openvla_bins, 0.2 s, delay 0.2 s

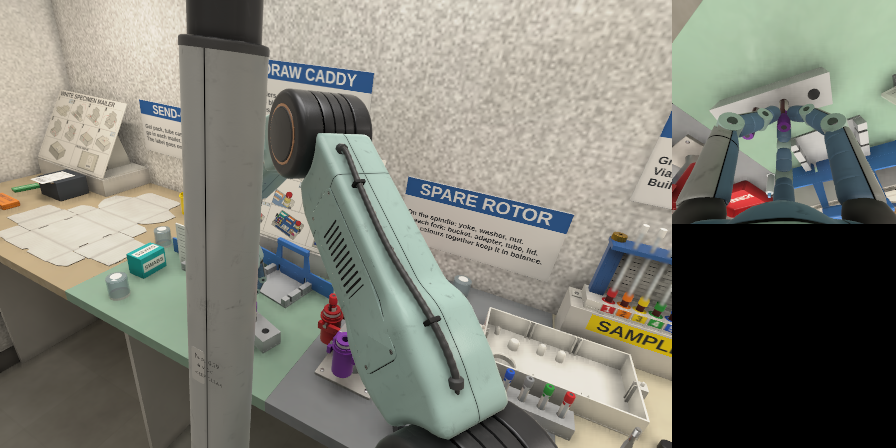R -214 166 861, -8 89 45, 6 -44 89, 10, tips 0 -13 146, 11 6 146, -11 6 146. Base. Camera 1474, 8 -89 -44

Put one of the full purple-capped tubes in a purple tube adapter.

129 122 125 128 128 128 0 128 128 128 128 128 128 128 128 128 128 128 128
